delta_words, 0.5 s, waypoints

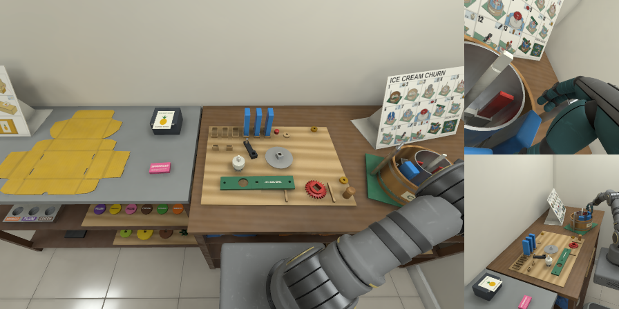R 711 544 335, 9 99 8, 74 -12 66, 65, tips 13 0 105, 20 78 105, 6 78 105. Base. Head 0 52. Camera 1542, 0 79 62, 100 0 0

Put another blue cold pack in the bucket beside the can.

R left 144 up 110 away 72 tipnear 1 ccw 11 tipleft 1 close 1t500500500i500500500m500501500 B500500500 E499500
